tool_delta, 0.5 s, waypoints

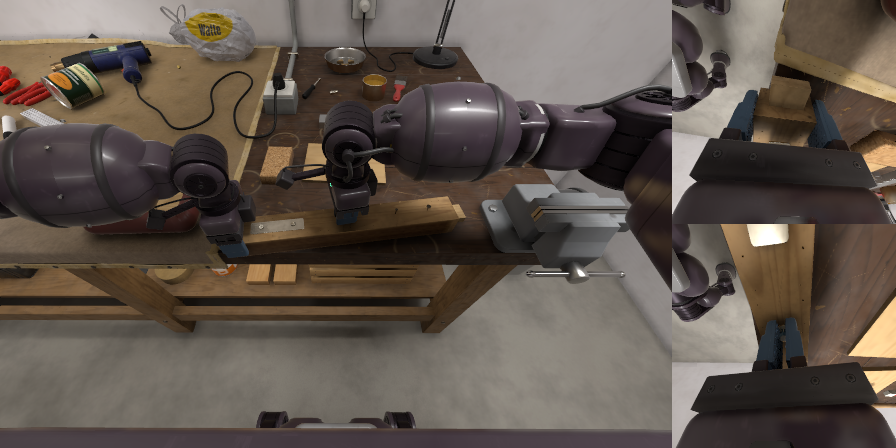R 18 395 317, 0 100 1, -21 -1 98, 9. L -188 426 289, 1 100 0, -14 0 99, 60. Camera 455, 0 80 60, 100 0 0

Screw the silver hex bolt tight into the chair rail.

R500500500500500500492 L500500499500500503490
